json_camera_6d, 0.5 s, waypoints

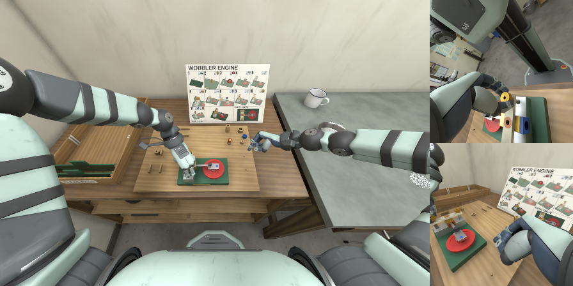R 137 24 553, -67 62 40, -35 -74 57, 0, tips 18 37 68, 14 41 105, 5 37 62, -9 34 56. L -107 102 526, -1 61 80, -68 -59 44, 17, tips 13 -25 104, 20 -53 105, 6 -55 106, -8 -34 50. Base. Head 0 53. Camera 596, 0 -60 -80
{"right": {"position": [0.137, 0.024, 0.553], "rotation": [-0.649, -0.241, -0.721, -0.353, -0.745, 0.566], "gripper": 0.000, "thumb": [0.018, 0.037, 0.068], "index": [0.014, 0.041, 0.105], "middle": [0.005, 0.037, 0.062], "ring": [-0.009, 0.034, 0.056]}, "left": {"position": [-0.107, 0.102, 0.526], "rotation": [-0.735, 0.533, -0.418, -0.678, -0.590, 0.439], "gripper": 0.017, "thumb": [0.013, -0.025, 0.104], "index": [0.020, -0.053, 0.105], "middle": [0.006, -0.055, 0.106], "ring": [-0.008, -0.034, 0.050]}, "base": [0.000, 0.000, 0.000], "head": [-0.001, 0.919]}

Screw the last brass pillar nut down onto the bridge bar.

{"right": {"position": [0.138, 0.024, 0.553], "rotation": [-0.649, -0.241, -0.722, -0.353, -0.745, 0.566], "gripper": 0.000, "thumb": [0.018, 0.037, 0.067], "index": [0.014, 0.041, 0.105], "middle": [0.005, 0.036, 0.063], "ring": [-0.009, 0.034, 0.055]}, "left": {"position": [-0.105, 0.102, 0.525], "rotation": [-0.973, -0.192, 0.129, 0.231, -0.778, 0.585], "gripper": 0.002, "thumb": [0.012, -0.038, 0.100], "index": [0.019, -0.047, 0.103], "middle": [0.005, -0.047, 0.103], "ring": [-0.009, -0.035, 0.047]}, "base": [0.000, 0.000, 0.000], "head": [-0.002, 0.919]}
